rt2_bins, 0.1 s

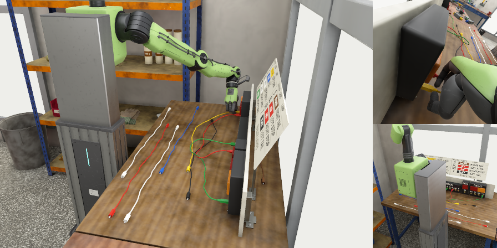R 407 -545 36, 1 -17 -99, -100 8 -3, 4, tips 17 33 106, 18 61 108, 6 43 72, -10 40 65. Base. Camera -1102 -699 697, 87 25 -44, 27 -96 0

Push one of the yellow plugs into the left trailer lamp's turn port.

0 128 128 129 127 129 128 238 128 125 128 128 130 128 128 128 128 128 128 128 128 128 128
